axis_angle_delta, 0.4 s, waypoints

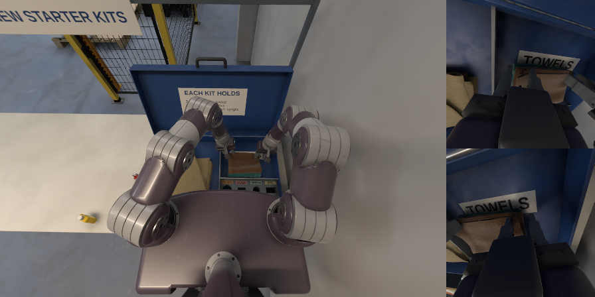R 435 -207 851, 0 16 -99, -3 -99 -16, 34. L 453 -37 859, 1 -24 -97, 0 -97 24, 35. Base. Head 0 62. Camera 8 -1 1749, 47 0 -88, 0 -100 0

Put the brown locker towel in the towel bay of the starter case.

right position: 0.0 -0.3 0.6; rotation: -1.00 0.02 -0.04 4.0
left position: 0.0 0.3 0.6; rotation: 1.00 0.01 0.06 6.4
